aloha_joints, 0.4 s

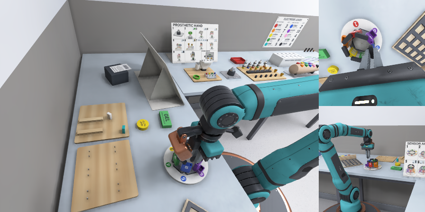R joints 21 -27 130 0 77 -11, 354 -111 890, 0 0 -100, 16 99 0, 11. Camera 639 74 1353, -40 -65 -65, -89 44 10
[0.359, -0.476, 2.268, -0.002, 1.345, -0.194, 0.10]

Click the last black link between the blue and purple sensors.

[0.354, -0.482, 2.290, -0.001, 1.330, -0.167, 0.00]
